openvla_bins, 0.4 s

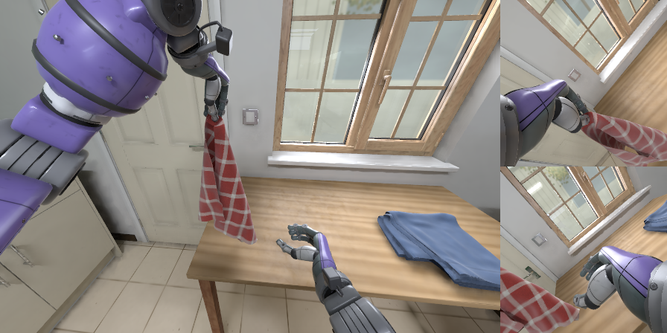R 98 185 443, -68 -3 73, 69 -35 63, 39, tips 14 20 124, 21 74 125, 4 74 125, -12 74 121. L -85 -120 401, -15 75 64, -32 58 -75, 0, tips 17 -45 122, 21 -58 125, 3 -58 125, -12 -53 122. Base. Head 6 29. Camera 1396, 0 -88 -48

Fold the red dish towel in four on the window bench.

128 129 128 129 127 129 103 128 128 128 128 128 128 128 128 128 128 128 128 129 129 128 127 128 130 0 128 128 128 128 128 128 128 128 128 128 128 128 128 128 128 128 128
